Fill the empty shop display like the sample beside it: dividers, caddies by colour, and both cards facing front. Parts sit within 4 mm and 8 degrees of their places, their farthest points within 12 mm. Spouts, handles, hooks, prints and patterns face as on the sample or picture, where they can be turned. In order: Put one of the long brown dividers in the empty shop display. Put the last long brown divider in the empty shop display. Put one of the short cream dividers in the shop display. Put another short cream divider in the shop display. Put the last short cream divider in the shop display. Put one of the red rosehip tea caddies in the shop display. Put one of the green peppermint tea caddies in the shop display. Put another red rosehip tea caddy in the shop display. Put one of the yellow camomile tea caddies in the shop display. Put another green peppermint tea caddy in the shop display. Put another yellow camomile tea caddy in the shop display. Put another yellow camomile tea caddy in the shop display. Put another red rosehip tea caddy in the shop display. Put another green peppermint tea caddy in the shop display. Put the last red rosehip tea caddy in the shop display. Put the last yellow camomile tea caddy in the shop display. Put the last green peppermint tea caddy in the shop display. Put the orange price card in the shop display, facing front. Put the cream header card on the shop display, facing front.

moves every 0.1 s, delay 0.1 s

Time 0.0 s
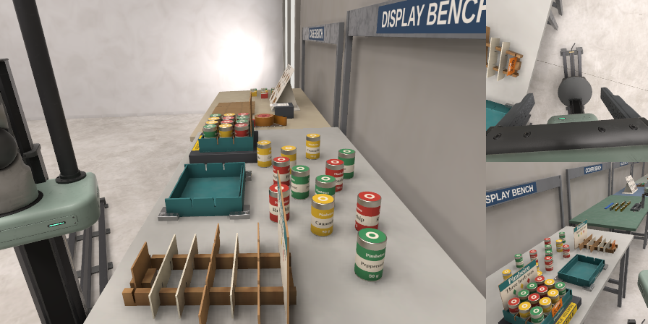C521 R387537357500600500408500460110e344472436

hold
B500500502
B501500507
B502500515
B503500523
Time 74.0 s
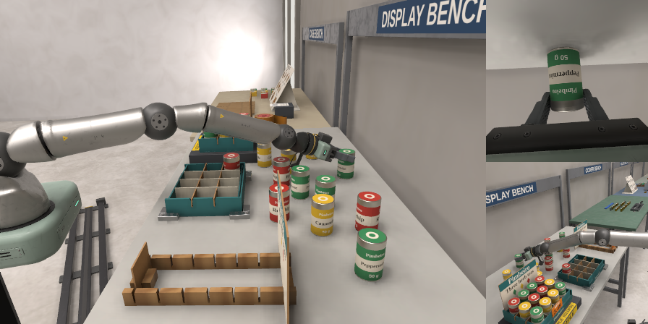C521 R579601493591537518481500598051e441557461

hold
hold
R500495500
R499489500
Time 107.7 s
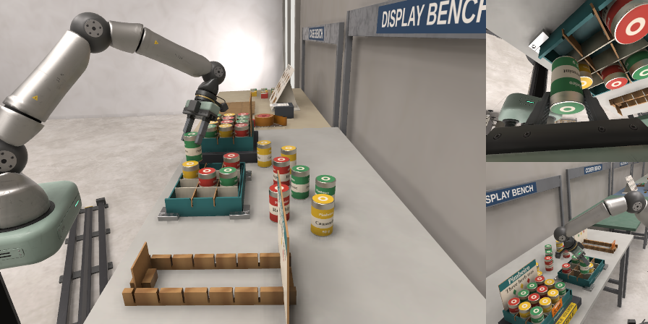C521 R454585492466583456579500438051e400500479

R500528500
R500527500500500500500
R500525500
R500519500
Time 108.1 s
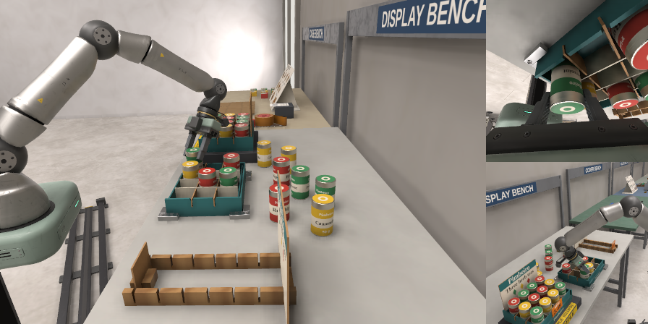C521 R454598492465583456579500438051e403505482

R500511500
R500505500
hold
hold
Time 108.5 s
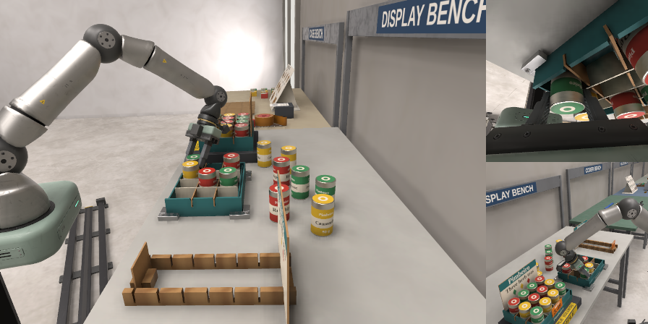C521 R454602492465583456579500438051e405508483

R500500500500500500510
R500500500500500500508
hold
hold
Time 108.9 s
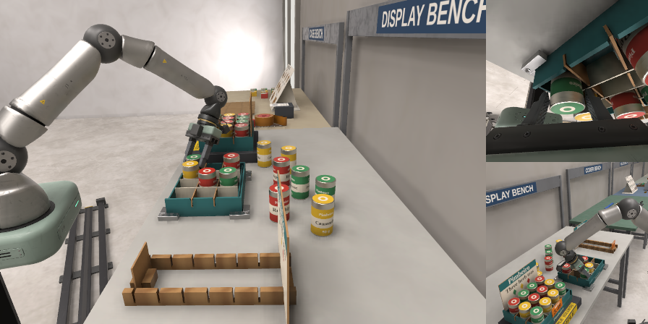C521 R454602492465583456579500438059e405508483

R500498500
R500493500
R500484500
R500474500e492490498
R504467501501500499500
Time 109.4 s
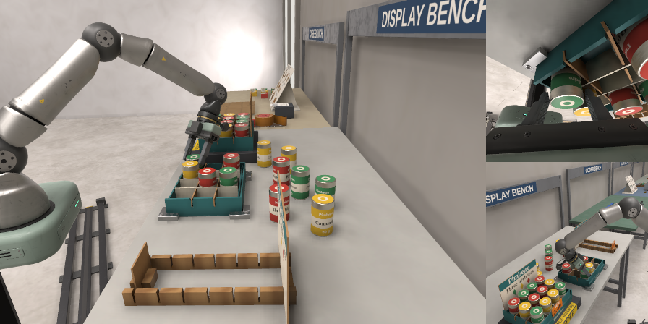C521 R454598492465583456579500438059e404506482

R509464502502502498500
R519470502504504496500
R530482505507505494500
R540494507509507492511
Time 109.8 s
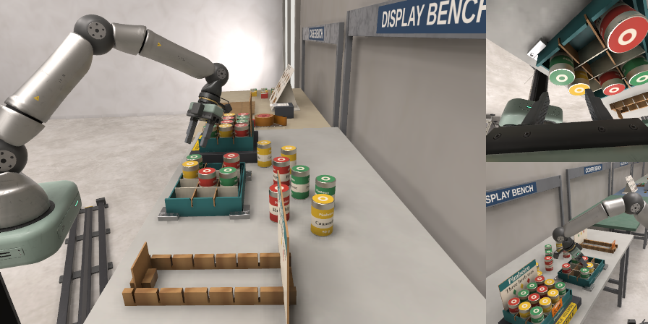C521 R459584493467586460577500436059e402502479

R546503508511508490500
R549507508511509488500
R551508508511509487500
R551508508510509487500
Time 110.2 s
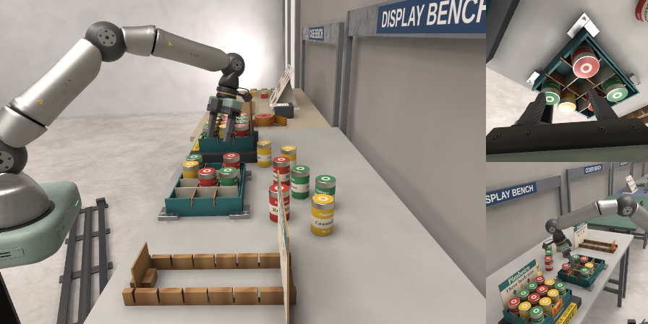C521 R478584497476594478569500427070e411507476

R551508507510509487500
R552508508510509486500
R553507508510509485500
R552506508509508485500
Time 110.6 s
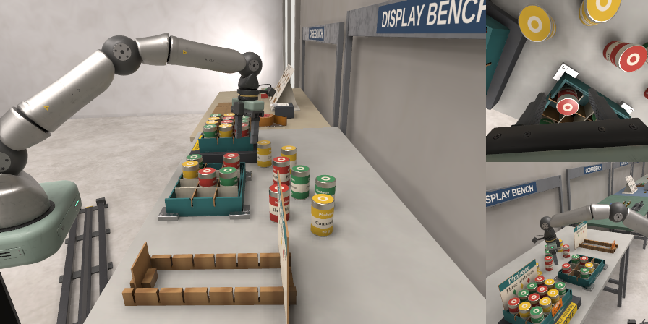C521 R500587501493600495558500419070e421517473

R552507507508509485500
R550507507507509486500
R544505506506507487500
R534504504505505490500
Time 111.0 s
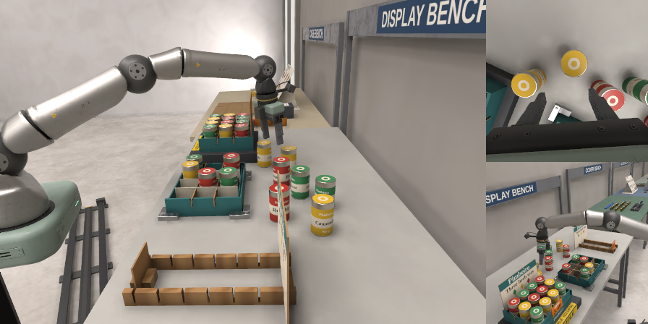C521 R523589505514599507547500412070e429529470

R523502503503504493500
R513502502502502496500
R505501502
hold
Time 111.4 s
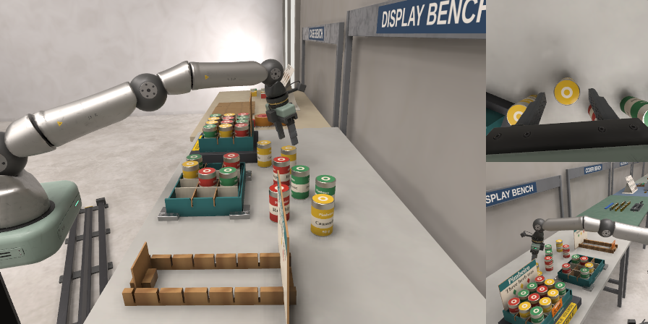C521 R533590507524596511541500409070e434539468

hold
hold
R500507500
R500515500
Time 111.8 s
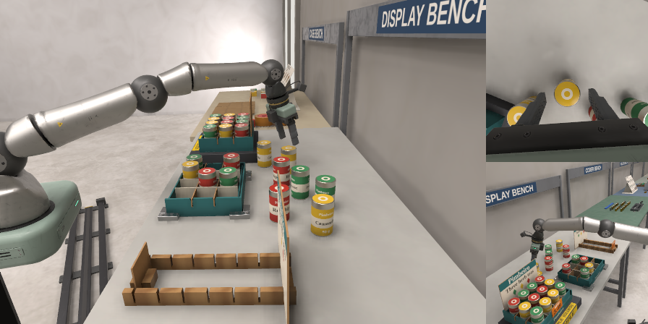C521 R534590507525596512541500409070e434540468

R500524501
R501528501
R501522501
R500513500
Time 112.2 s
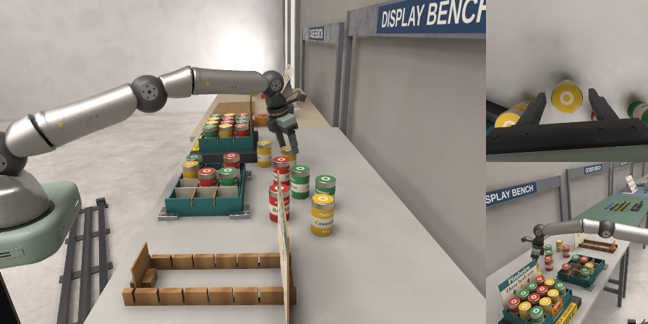C521 R534600507525596511541500409070e434541469

R499505500
hold
hold
R500500500500501500471
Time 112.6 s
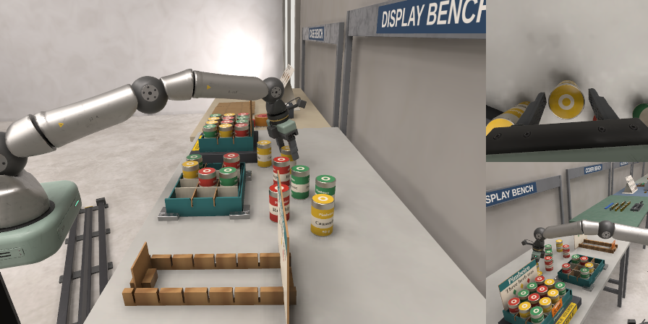C521 R534603507525596512541500409070e434541470

hold
hold
hold
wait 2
R500496500
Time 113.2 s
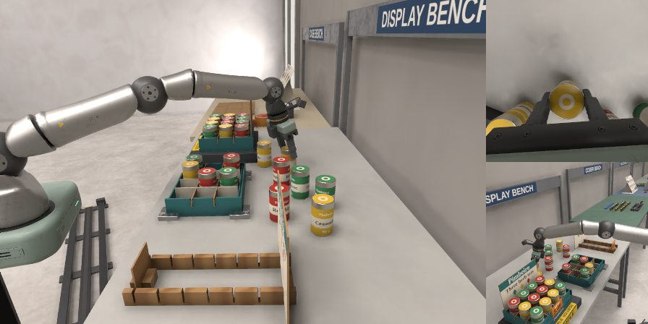C521 R534603507525596511541500409051e434541470

R499490500
R494482499500501500500
R487475498500503500500
R476469496500505499500e474449510
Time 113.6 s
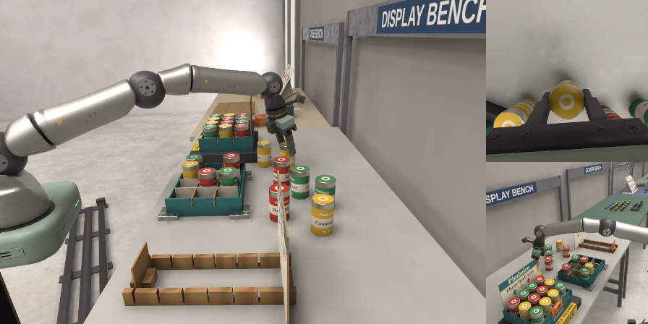C521 R532598507525596511540500408051e433537470

R468468493500507500500
R461469492500508500500
R458472491499509500500
R455475492499510501500
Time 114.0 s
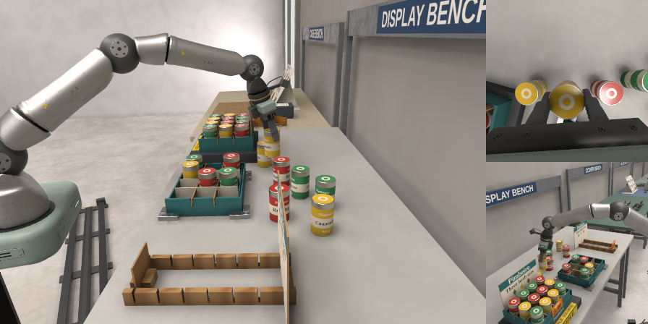C521 R517584503527596509529500404051e419514472

R456478492500510501500
R455483491500510501500
R452489491499510501500
R451497491499511501500
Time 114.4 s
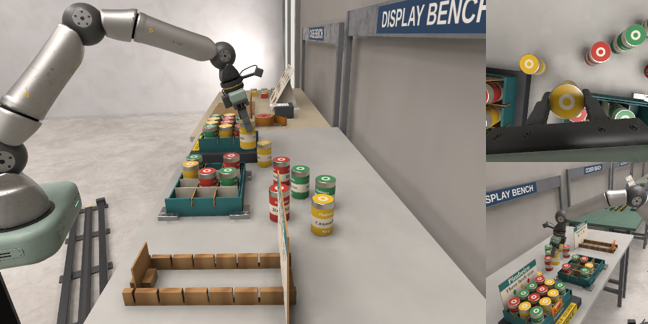C521 R497576499528596504514500401051e400496471

R451502491500511500500
R456504492500510500500
R463505493500508501500
R475504496500505501500
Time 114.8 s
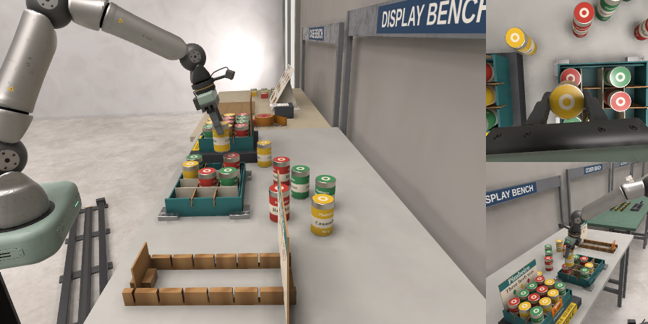C521 R477576494528596500499500400051e384485468

R485502497499503500500
R493501499499502500500
hold
hold
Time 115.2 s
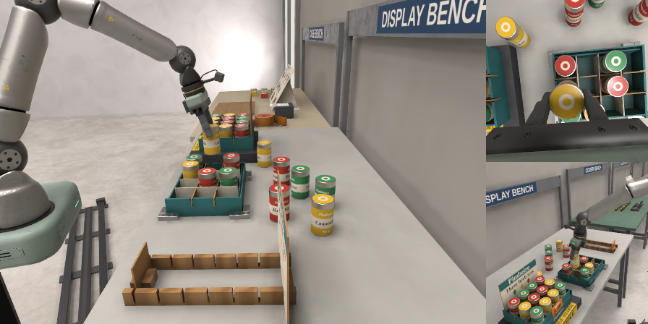C521 R471577493528596498494500400051e378482466

hold
R500506500
R500514500
R500524500e507506510
R499530500501499501500e509508512
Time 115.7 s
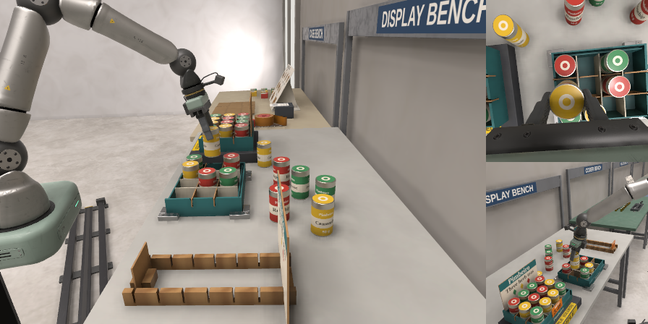C521 R471580493528596498494500400051e379483467

R499530500e511509510
R500528500500500500500e511509508
R500527501
R500526500
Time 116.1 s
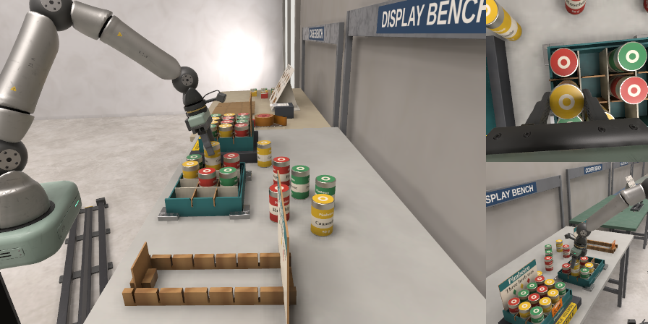C521 R471593493527596499495500400051e383487472

R500518499
R500511500
hold
R500501500
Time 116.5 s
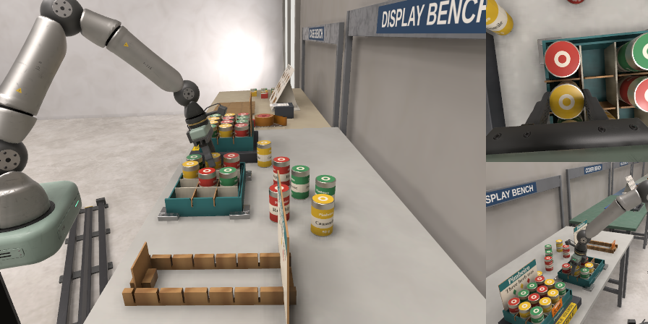C521 R471602493527596499495500400051e387489474

hold
R500500500
R500500500500500500510
R500500500500500500508
hold
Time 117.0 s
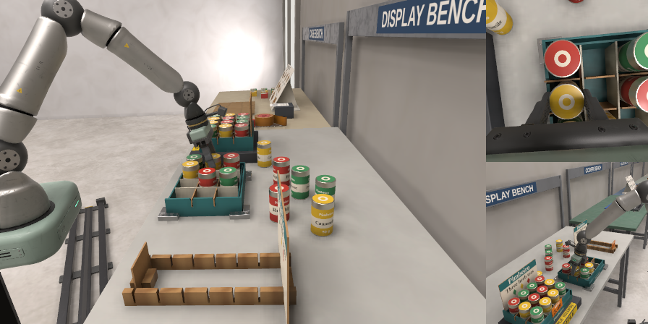C521 R471602493527596499495500400053e387490475

hold
hold
R500496500
R500490500
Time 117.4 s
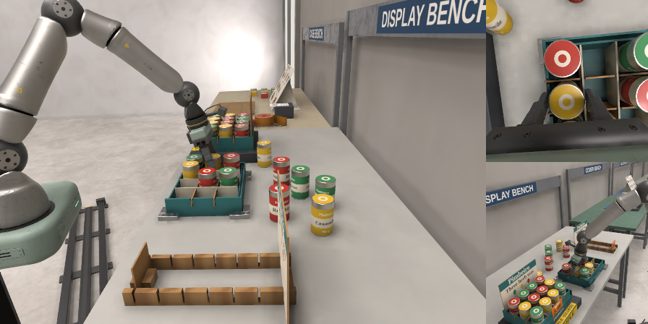C521 R471602493527596499495500400059e387490475

R500479500
R500469500
R503463496
R508464491
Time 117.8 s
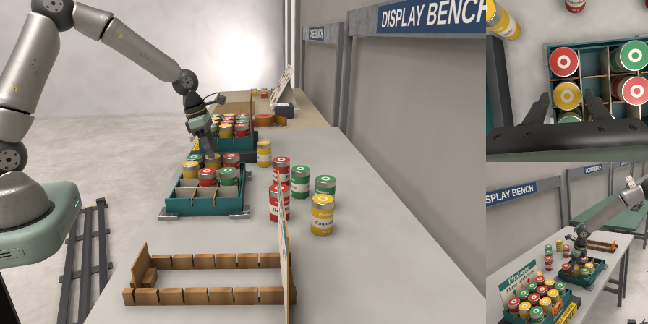C521 R471591493527596499495500400059e384486472

R516473482500500501500
R522484473500500501511
R529495466500501501500
R533502462500501502500
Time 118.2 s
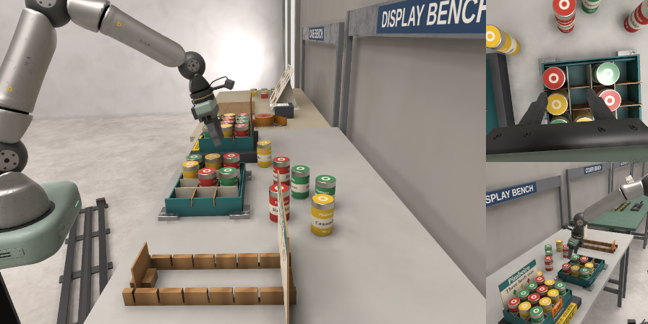C521 R480581484526596499495500400070e384484466

R534506460500500502500
R534506460
R534505460500500501500
R534506460e531517490
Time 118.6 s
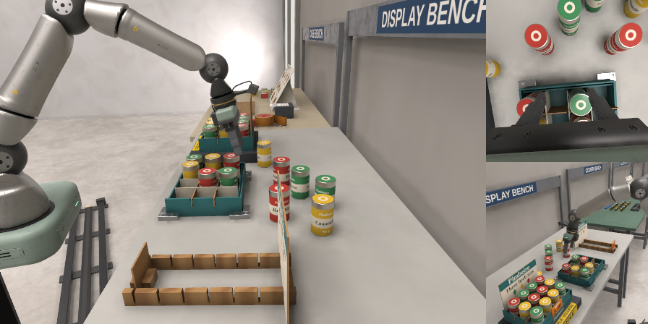C521 R495583467524597499494500400070e397489462

R534506459500500501500
R533505460500500501500
R534506460500500501500
R534506460500500501500
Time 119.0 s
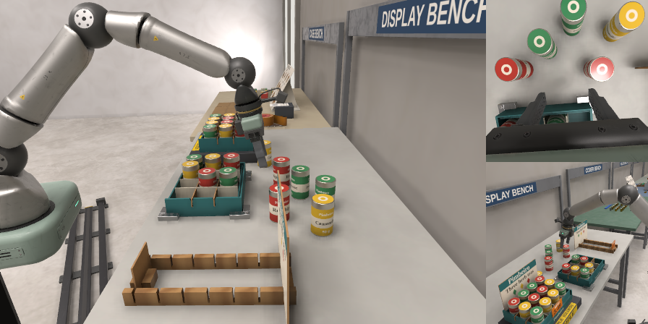C521 R511586449522598499494500400070e411497456

R534505460500501501500
R534505459500501501500
R534506460501500501500
R534506461501500501500
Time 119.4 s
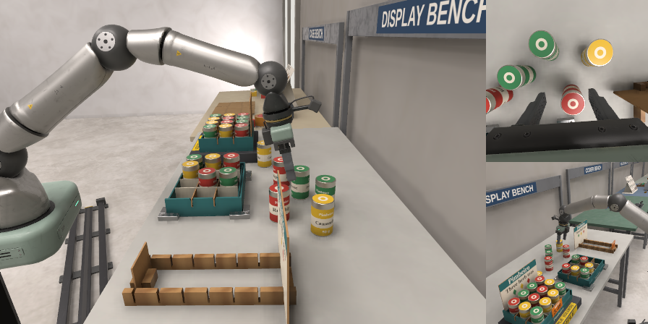C521 R527588432519598499494500400070e426510447

R530504465500500501500
R526504471
R518502479
R511501487
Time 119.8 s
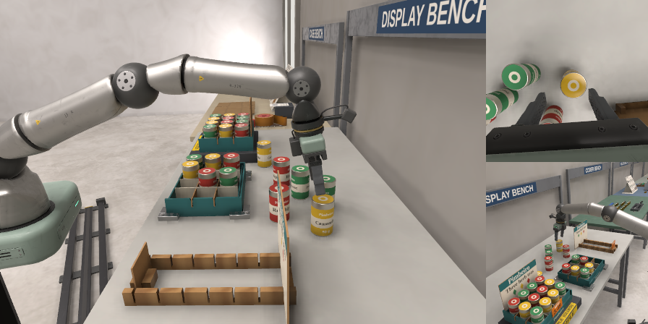C521 R539591418517599499494500400070e439530433

R505499495500500500500
hold
hold
hold
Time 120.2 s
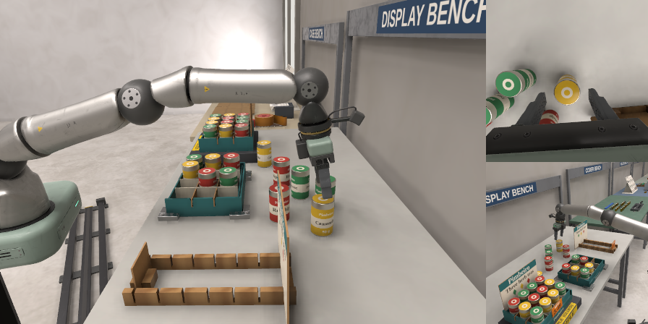C521 R541590416517599499494500400070e442538428

hold
R500507500500501500500
R500516500
R500525501500501500500
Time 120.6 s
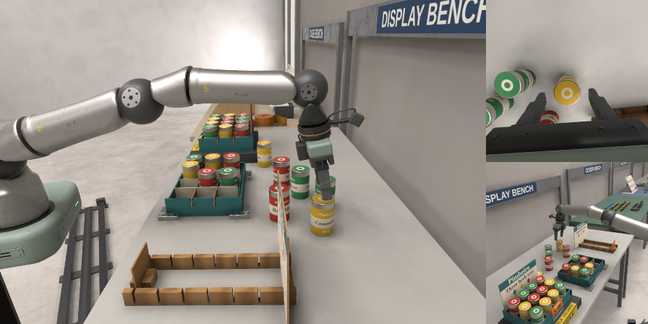C521 R541593416517599499493500400070e441538428

R501528501500501499500
R501522500
R500513500
R500505500
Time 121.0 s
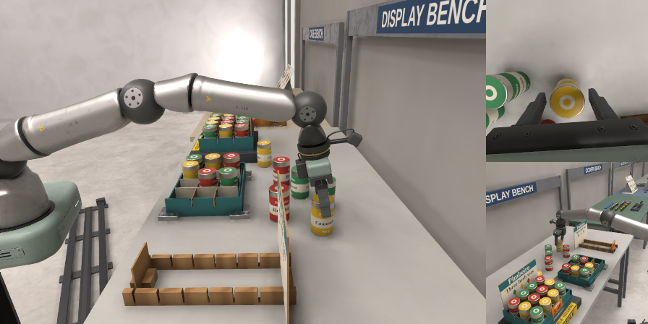C521 R541603416518598499492500400070e442538430

hold
R500500499500500500471
hold
hold
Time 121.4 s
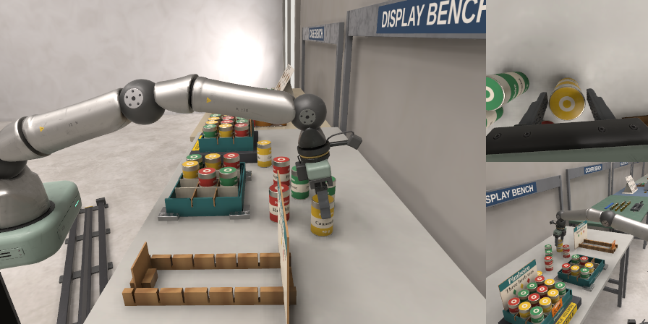C521 R541604416518598499492500400052e442539430

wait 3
R499495500
R498489501
R496479503500498500500
R492471505499495500500
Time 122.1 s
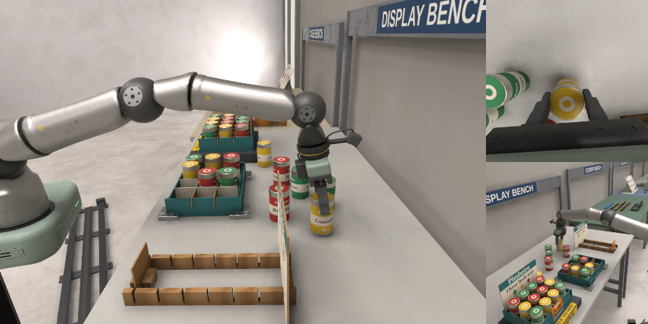C521 R541601416518598499492500400051e441537431

R486461507499492500500
R480457510500489500500
R475461513501487500500e478457513
R472468514500486501500e476459513
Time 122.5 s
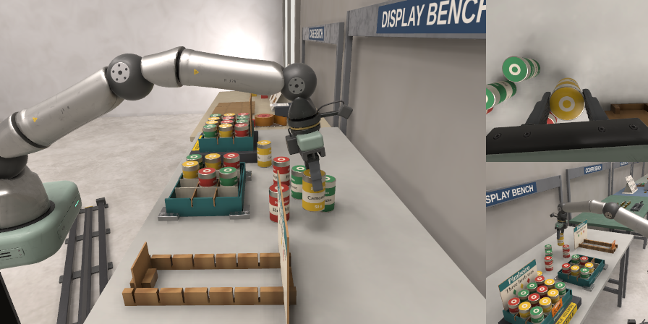C521 R535586419518598500504500400051e435523433

R470478515500484501500e474462510
R469487515500483500500
R468495517500483500500
R467499517500482501500
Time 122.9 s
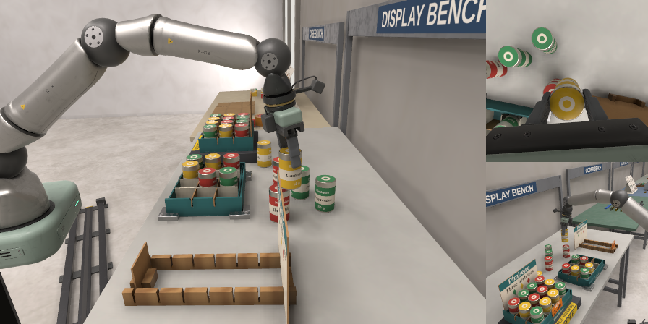C521 R522576425518598505527500404051e423505438

R467501516500482501500
R467502516500482500500
R467501517500482500500
R467501516500483500500
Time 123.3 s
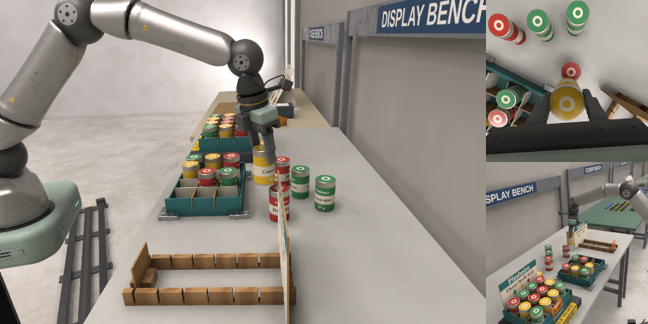C521 R507576432516598509553500415051e412493439

R467502517500482501500
R466501517500482501500
R466501516500482500500
R467501516500482500500
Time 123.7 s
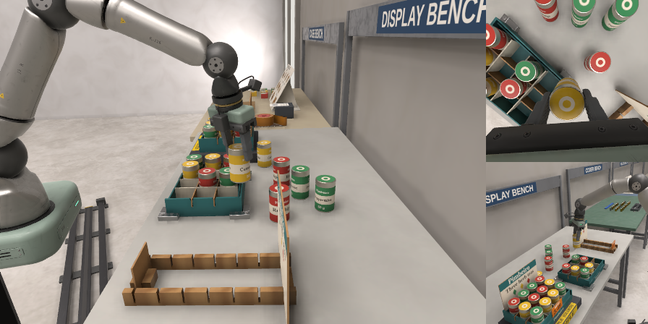C521 R492577439512598513574500433051e401485438

R467501516500483501500
R468501516500483501500
R470501514500484500500
R475501512500487500500
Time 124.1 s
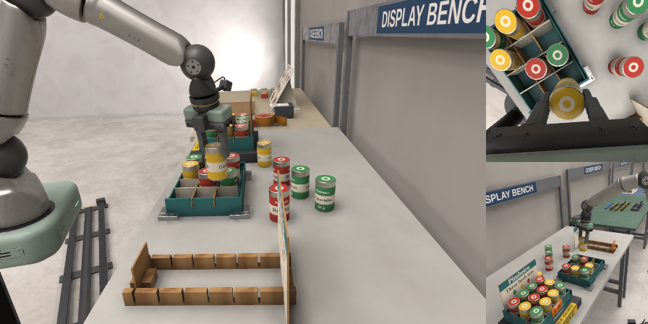C521 R477577445508598516589500455051e391480437

R483501508500491501500
R490500505500495501500
R496500502500498500500
hold
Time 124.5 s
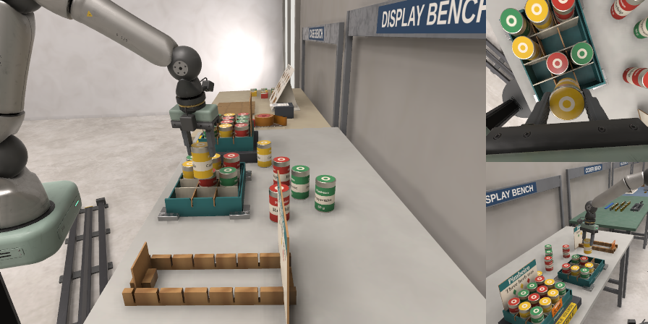C521 R468578449505598517595500469051e385478436

hold
R501506500
R501514500501500500500
R501523500
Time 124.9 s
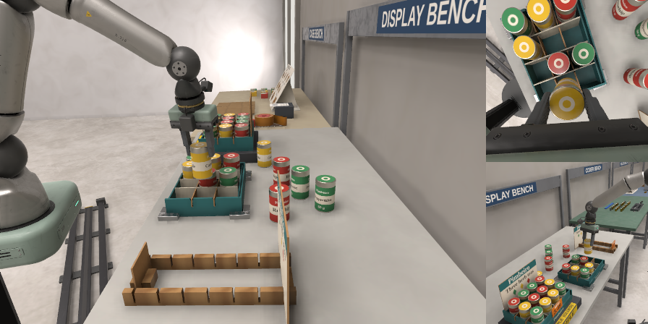C521 R468579449506598517595500469051e386478437

R500529499
R500531500
R500529500
R500527500
